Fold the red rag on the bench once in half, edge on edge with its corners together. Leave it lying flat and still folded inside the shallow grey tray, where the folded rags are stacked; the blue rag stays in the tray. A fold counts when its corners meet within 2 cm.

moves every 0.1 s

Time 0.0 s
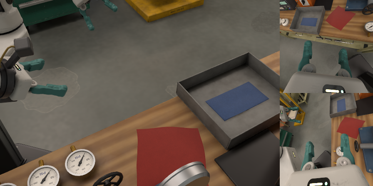C548 R457605354558555560565513425072e368544363 L475621429562567460423542452072e394581511

R499499500 L499499500
R499501500 L499501500
R499507500e500508500 L499507500e500508500
R499515499e500516500 L499515499e500516500
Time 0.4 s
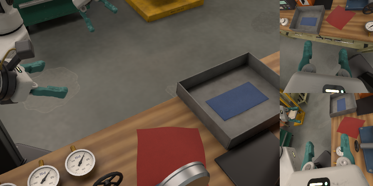C548 R457607354558555560565513425072e368544363 L475623429562567460423542452072e394582511

R499521499e500522500 L499521499e500521500
R499526500e501522498 L499526500e500522500
R499526500e501522498 L499526500e500522500
R499522500e501521500 L499522500e500521500
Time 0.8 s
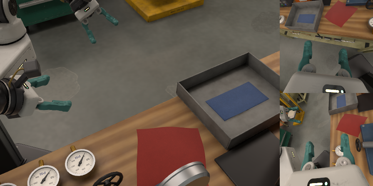C548 R457618354558555560565513426072e369554363 L475634429562567460423542452072e395591511

R499520499e500521501 L499519500e500521500
R499520499e500521500 L499520500e500521500
R499521500e500521500 L499521499e501521500
R499520500e499521500 L499519499e500521500
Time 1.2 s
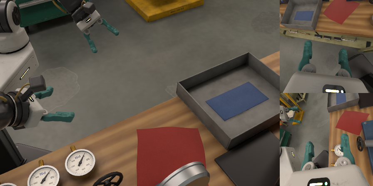C548 R457627354558555560565513425072e369562363 L475643429562567460423542452072e395600511

R499519500e499521501 L499519500e500521500
R499518500e499521501 L499518500e500521500
R499513499e498520503 L499513500e500521500
R499506500e498513502 L499506500
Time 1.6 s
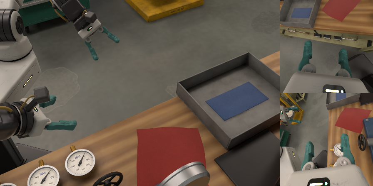C548 R457634354558555560565513425072e368571363 L475649429562567460423542452072e395609511

hold
hold
L499500499
hold
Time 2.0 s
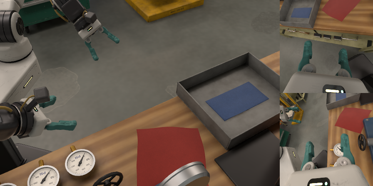C548 R457633354558555560565513425072e368572363 L475649429562567460423542452072e394610511

L500500500
R504503499500504501500 L505500500499496500500
R511507499499509502497 L512501499497492500495
R518511498499514503500 L520502499496488500500
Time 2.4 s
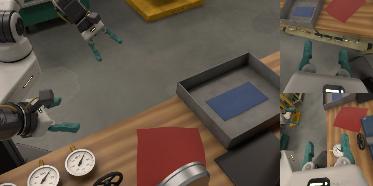C548 R459635354560557556561513422072e368572363 L478650429564567462426541447072e396608510

R522513498498518503495 L525503499495484500492
R524513498498519503500 L527503499495483500500
R523513497498519504500 L527502499494483499496
R523514497498520504500 L527501499494482499500
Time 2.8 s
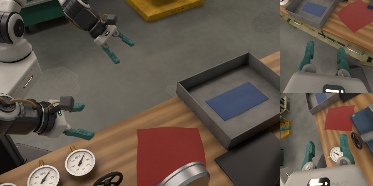C548 R471642353570562536535514407067e371573362 L491652429572564474443535426061e406602504

R523514497498520503496 L526502500495482499497
R523513498498520503500 L526502500495482499500
R523513498498520504500 L526503500494482499497
R522514497498520504500 L526502499494483500500
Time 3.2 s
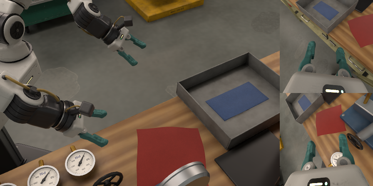C548 R481648352573567514507514401063e376573360 L502653429577562488463528411055e417601497

R522513497498520504496 L526502499495483500497
R520511498498517503500 L522502499496485500500
R516508499498514502500 L518502500496487499500
R513508499499512502500 L515501501496488499497
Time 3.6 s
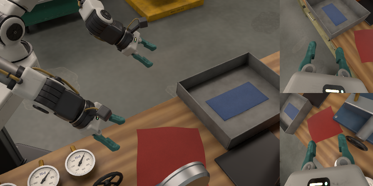C548 R489653351571570498486512402059e385575361 L511654428578562499480523405052e426602491

R514509499499513502500 L516501500496488500500
R516510497498515502500 L518502499496488500500
R518510497498516503496 L520503499496487500496
R520510497498517503500e530525551 L523502500495485500500
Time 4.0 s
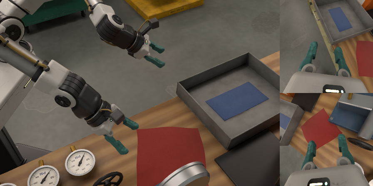C548 R496658350565574481463509408059e394580373 L521656428577563511501516401045e434604485

R521512497497519503493 L525502499495483500497
R522511499497519503500e531543553 L525503499495483500500
R522513498497520503497e531551545 L524503499495483499497
R522516499498519503500e531558536 L524502499495483499500
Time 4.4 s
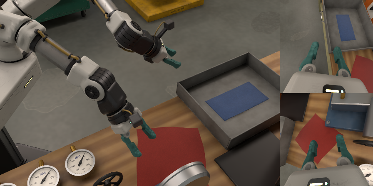C548 R506664349553576462439504421050e407596394 L532657428573564524525508404039e443609476

R520520499498518503500e530560524 L525504499494482500497
R514525500498512502500 L525507498494482500500
R506526499499507501500 L522512498495484499500
R501516499 L514518498497489499500
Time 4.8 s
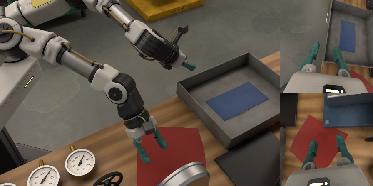C548 R512674349544577453427500432050e416615401 L542662428565567536547501412036e450617464

L506520499
L501513500500498500500
L499504500
hold
hold
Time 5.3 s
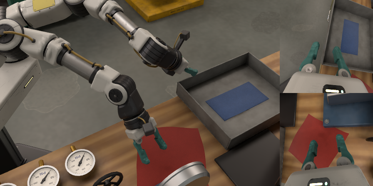C548 R512674349544577453427501432050e417616401 L543667428564567538550501413036e452621461

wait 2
R498499499 L498498499
R498498499
R498498499
L498498500
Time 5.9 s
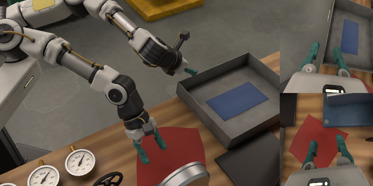C548 R511674349544577453427501432050e417616401 L543667428564567538550501413036e452621461

hold
hold
R499504500 L499506499
R499512499 L500517500
